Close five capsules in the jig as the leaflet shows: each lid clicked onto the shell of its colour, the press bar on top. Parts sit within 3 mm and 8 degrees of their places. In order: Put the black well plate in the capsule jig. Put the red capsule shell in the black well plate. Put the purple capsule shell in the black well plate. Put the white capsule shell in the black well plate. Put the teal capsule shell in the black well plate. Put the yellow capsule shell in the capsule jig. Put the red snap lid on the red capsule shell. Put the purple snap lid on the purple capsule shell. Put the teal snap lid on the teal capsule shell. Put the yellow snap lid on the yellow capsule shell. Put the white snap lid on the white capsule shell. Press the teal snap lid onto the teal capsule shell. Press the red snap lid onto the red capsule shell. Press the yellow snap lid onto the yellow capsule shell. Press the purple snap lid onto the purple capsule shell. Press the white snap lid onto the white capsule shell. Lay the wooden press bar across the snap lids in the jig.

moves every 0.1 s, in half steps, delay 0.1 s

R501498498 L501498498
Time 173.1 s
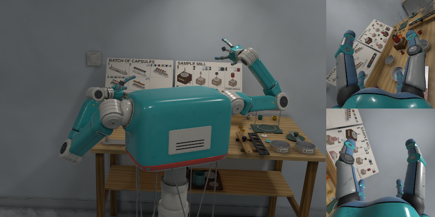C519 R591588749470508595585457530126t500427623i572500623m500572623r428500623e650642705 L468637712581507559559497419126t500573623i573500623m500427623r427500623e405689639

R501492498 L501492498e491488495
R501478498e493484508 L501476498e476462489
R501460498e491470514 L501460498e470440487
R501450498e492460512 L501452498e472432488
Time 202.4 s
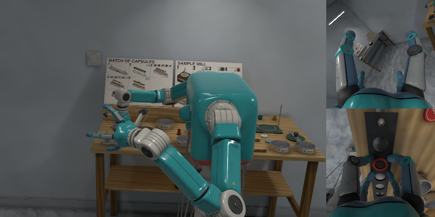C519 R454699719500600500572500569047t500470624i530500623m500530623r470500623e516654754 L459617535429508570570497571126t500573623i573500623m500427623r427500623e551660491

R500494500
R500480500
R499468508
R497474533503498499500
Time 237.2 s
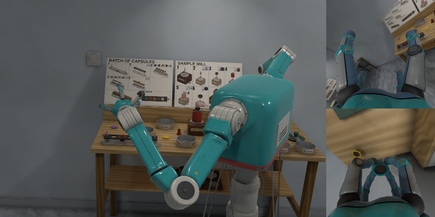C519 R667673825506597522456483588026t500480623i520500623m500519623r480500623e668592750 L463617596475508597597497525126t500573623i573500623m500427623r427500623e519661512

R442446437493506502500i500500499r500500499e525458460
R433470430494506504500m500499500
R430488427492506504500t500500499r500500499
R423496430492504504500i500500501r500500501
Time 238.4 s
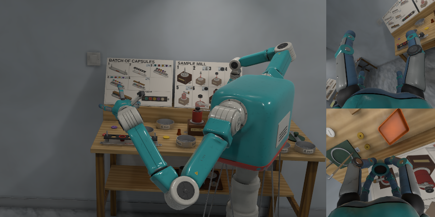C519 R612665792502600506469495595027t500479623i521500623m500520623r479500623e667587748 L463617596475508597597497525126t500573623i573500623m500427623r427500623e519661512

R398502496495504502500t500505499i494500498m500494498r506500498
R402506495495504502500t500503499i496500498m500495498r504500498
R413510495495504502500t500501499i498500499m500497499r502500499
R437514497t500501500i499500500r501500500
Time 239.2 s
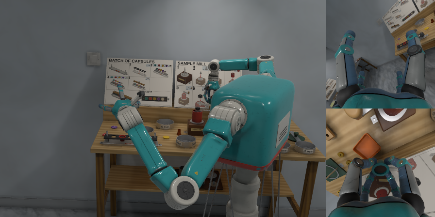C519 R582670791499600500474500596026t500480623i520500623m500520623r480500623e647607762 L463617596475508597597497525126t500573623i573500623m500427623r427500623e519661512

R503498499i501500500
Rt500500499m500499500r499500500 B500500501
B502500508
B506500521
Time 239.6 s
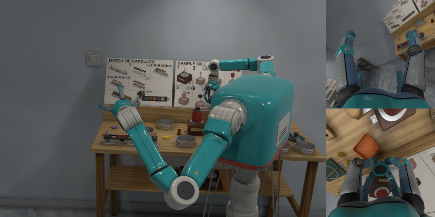C519 R582670791499600500473499596027t500480623i521500623m500520623r479500623e648607762 L463617596475508597597497525126t500573623i573500623m500427623r427500623e519661512

R498498499 B509500537
R496498499t500501500i498500500m500498499r502500500 L499500497 B512501550
R496498499t500502500i497500499m500497498r503500499 B515502560
L501498498 B517503566
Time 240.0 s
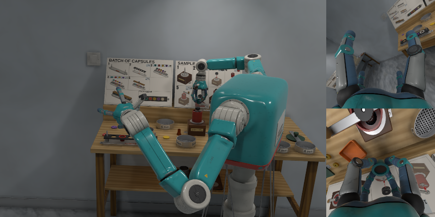C519 R558670790499600500462499593027t500479623i520500623m500519623r479500623e631607768 L463617582464507593593497536126t500573623i573500623m500427623r427500623e527661507

Rm500498499 B518505569
R500498500500498500500t500501500i499500500m500499500r501500500 B519506566
Ri500500501 B519509556
Rr499500500 B517510545
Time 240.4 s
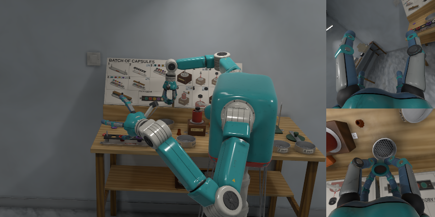C519 R513670781499600500441499581026t500479623i520500623m500519623r480500623e589607776 L470617556443508582582497557126t500573623i573500623m500427623r427500623e549661498

Rm500499500 B514512534
B510513521
R504496501i500500499 L500498500 B506515508
R508496503500502500500 L501496503 B501515500
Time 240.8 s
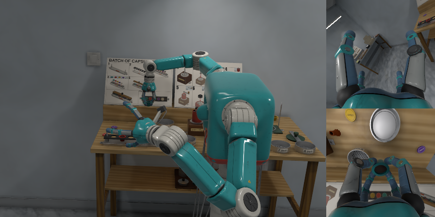C519 R486670771500600500431500572027t500480623i520500624m500520623r479500623e559607777 L473617543433508574574497568126t500573623i573500623m500427623r427500623e563661496

Rm500499499
hold
hold
hold
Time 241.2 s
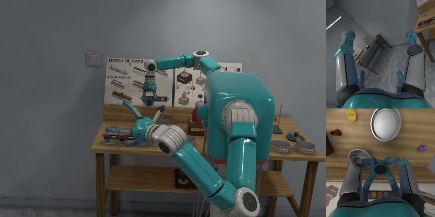C519 R488670772499600500432500573027t500480623i521500623m500520623r479500623e559607777 L473617544433507574574497567126t500573623i573500623m500427623r427500623e562661496

hold
hold
R492502487 B500500500
R478508473
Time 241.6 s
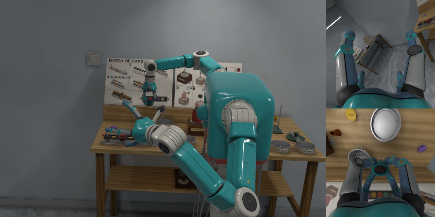C519 R488670772499600500432500573027t500480623i521500623m500520623r479500623e559607777 L473617544433507574574497567126t500573623i573500623m500427623r427500623e562661496

R461516454
R453522441
R446526430
R441526426
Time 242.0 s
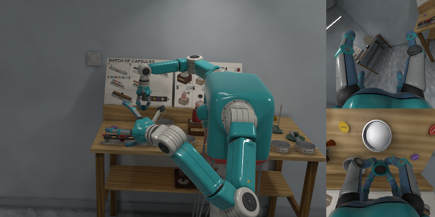C519 R479674761500600500432500573027t500480623i521500623m500520623r479500623e551613775 L473617544433508574574497567126t500573623i573500623m500427623r427500623e562661496

R440528424500498500500
R439526426
R439526426
R440528424
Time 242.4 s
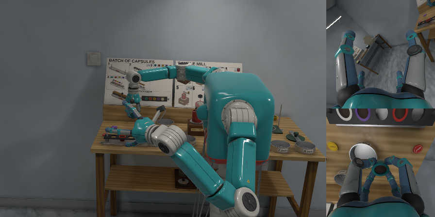C519 R465681744500600500431500572027t500480623i521500623m500520623r479500623e535621767 L473617544433508574574497567126t500573623i573500623m500427623r427500623e562661496

R442528424
R441526426
R444526429m500500501
R450522436
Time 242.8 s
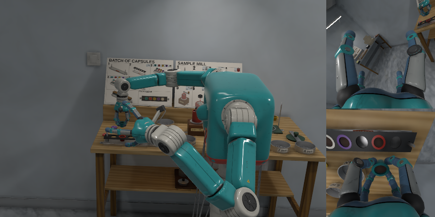C519 R451688728500600500431500572027t500480623i521500623m500520623r479500623e520628754 L473617544433508574574497567126t500573623i573500623m500427623r427500623e562661496

R463516453e463506449
R477510469m500499499
R488502485
hold
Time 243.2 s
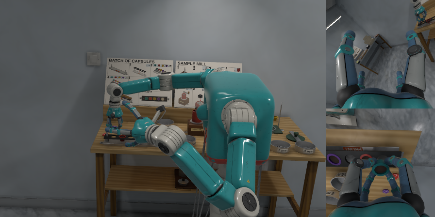C519 R443692719500600500431500572027t500480623i521500623m500520623r479500623e511630742 L473617544433508574574497567126t500573623i573500623m500427623r427500623e562661496

hold
hold
R499514502506498502500
R498528506510498501500
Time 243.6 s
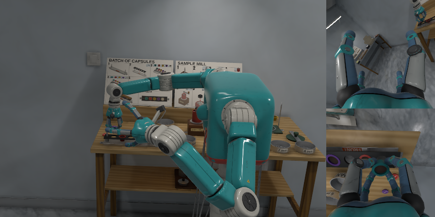C519 R443692719499600501431499572027t500480623i521500623m500520623r479500623e511630742 L473617544433508574574497567126t500573623i573500623m500427623r427500623e562661496

R499528504
R499520502502502501500
R503512499
Rt500499500i501500500m500501500r499500500
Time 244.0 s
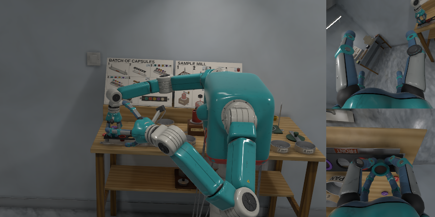C519 R443698720499600505431496572027t500480623i521500623m500520623r479500623e510633739 L473617544433508574574497567126t500573623i573500623m500427623r427500623e562661496

Rt500497500i503500500m500503500r497500500
Rt500496500i504500500m500504500r496500500
Rt500492500i508500500m500508500r492500500
Rt500492500i508500500m500508500r493500500
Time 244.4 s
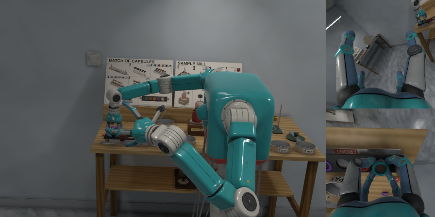C519 R443698720499600505431496572033t500477623i523500623m500523623r476500623e511633739 L473617544433508574574497567126t500573623i573500623m500427623r427500623e562661496

hold
hold
Rr498500501
R502494501m500501500
R502480501r499500500
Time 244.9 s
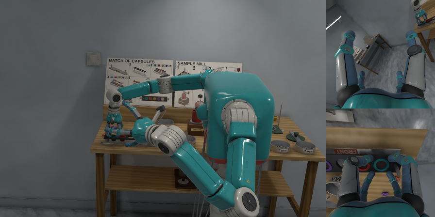C519 R443698720499600505431496572047t500469623i530500623m500530623r470500623e511633739 L473617544433508574574497567126t500573623i573500623m500427623r427500623e562661496

R508468503
R530468511500498500500
R556474522
R580480532498496499500
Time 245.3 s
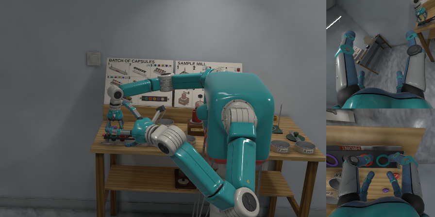C519 R445693721499600505431496572048t500469623i530500623m500531623r469500623e513631744 L473617544433508574574497567126t500573623i573500623m500427623r427500623e562661496

R597482538496494501500e572482585
R602486540496494499500e580474581
R602488540494494498500
R599490539494494498500
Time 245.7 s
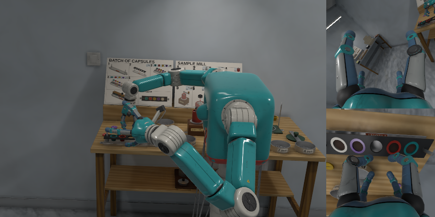C519 R465690728499600503428497569048t500469623i530500623m500531623r469500623e528627761 L473617544433507574574497567126t500573623i573500623m500427623r427500623e562661496

R591490536496494499500
R569494526
R545496516499498497500
R523496508
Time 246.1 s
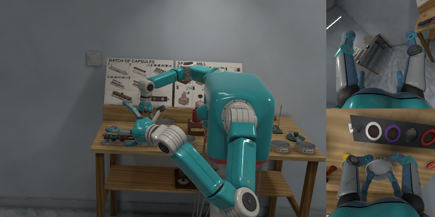C519 R485689736499600500425499566048t500469623i530500623m500531623r469500623e545621773 L473617544433507574574497567126t500573623i573500623m500427623r427500623e562661496

hold
hold
hold
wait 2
B495500498
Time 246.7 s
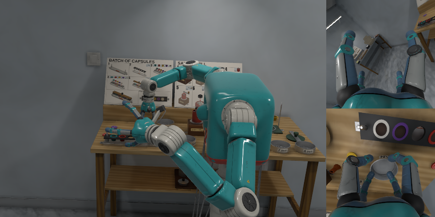C519 R487688737500600500425500566048t500469623i530500623m500531623r469500623e547620774 L473617544433508574574497567126t500573623i573500623m500427623r427500623e562661496

B486500496
B477500493
B469500490
B460500487
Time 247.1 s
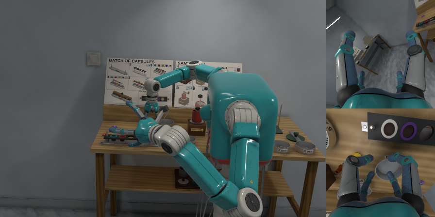C519 R494689737500600500426500567048t500469623i530500623m500531623r469500623e554620773 L477617545434508575575497566126t500573623i573500623m500427623r427500623e566661496

B452499484
B445499481
R504496499 B440499477
R504498501 B436499474
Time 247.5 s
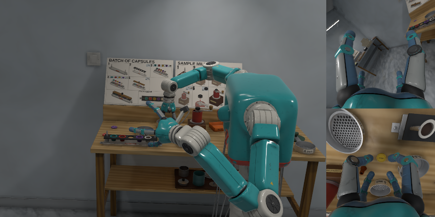C519 R519689738500600500428500570048t500469623i530500623m500531623r469500623e580620772 L495617547437508577577497563126t500573623i573500623m500427623r427500623e582661494

R502498501 L500498500 B434499471
B433499470
B433499468
B435500466
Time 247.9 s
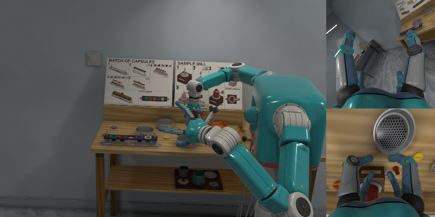C519 R553689738500600500432500573048t500469623i530500623m500531623r469500623e616620769 L520617548441508580580497559126t500573623i573500623m500427623r427500623e604661491

L502498501 B438500465
B443500467
B449500467
B456500468
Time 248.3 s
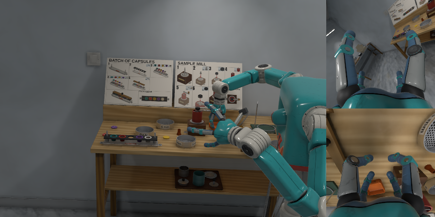C519 R587688737500600500436500577048t500469623i530500623m500531623r469500623e651620764 L543617549445507583583497555126t500573623i573500623m500427623r427500623e624661488

B464500470
B472500473
B482500477
B491500482
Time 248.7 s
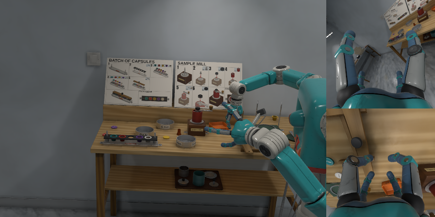C519 R608688736500600500439500579048t500469623i530500623m500531623r469500623e673620761 L557617550449507586586497552126t500573623i573500623m500427623r427500623e634661485

L498498499
R496498499
hold
hold
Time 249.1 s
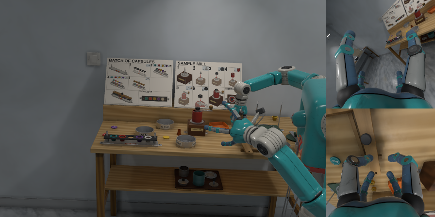C519 R613689737500600500441500581048t500469623i530500623m500531623r469500623e679620760 L556617553451508587587497549126t500573623i573500623m500427623r427500623e633661486

hold
hold
hold
hold
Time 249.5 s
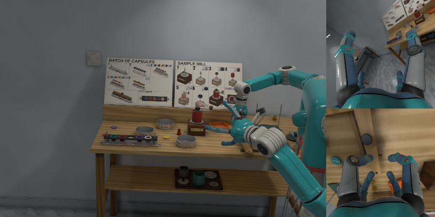C519 R613689737500600500442500581048t500469623i530500623m500531623r469500623e679620760 L557617553451508587587497549126t500573623i573500623m500427623r427500623e632661486

R502480501
R504458501502500501500
R506434506504498499500
R512414515504498499500
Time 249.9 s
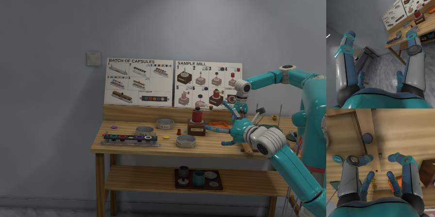C519 R613684737500600500442500581048t500469623i530500623m500531623r469500623e680618760 L556617553451508587587497549126t500573623i573500623m500427623r427500623e632661486

R523408525504498499500
R534412537504498499500
R545424552504496499500
R554442564504496499500
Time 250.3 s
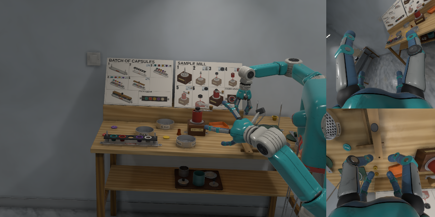C519 R618665743500600504440497580048t500469623i530500623m500531623r469500623e687608761 L557617553451508587587497549126t500573623i573500623m500427623r427500623e632661486

R561464573504498499500
R566480578504498499500
R567490581505498498500
R567496581505498498500
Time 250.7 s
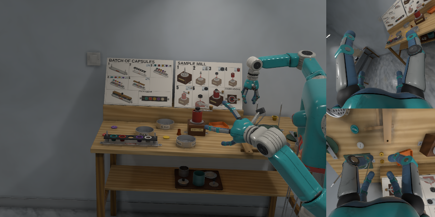C519 R631657758500600507439494579048t500469623i530500623m500531623r469500623e702597758 L557617553452508587587497549126t500573623i573500623m500427623r427500623e632661486

R566500578506498500500
R566500578506496500500
R566500578506496500500
R567500581504498499500
